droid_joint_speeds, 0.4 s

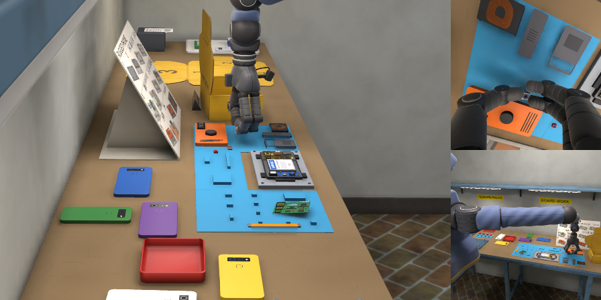R joints 90 49 -113 63 -69 11 -18, 871 -603 25, -1 1 -100, -56 83 2, 4, tips 0 -15 159, 15 9 159, -15 15 161. Torso joints 745. Base. Camera 514 1229 622, 20 -92 -33, -97 -22 3

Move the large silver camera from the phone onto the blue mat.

[-0.08, -0.01, 0.06, -0.05, 0.03, -0.03, 0.25, 1.00, 0.000, 0.000, 0.000, 0.000, 0.000, 0.000, 0.000, -0.001, -0.003, 0.000, 0.000, 0.000, 0.000]
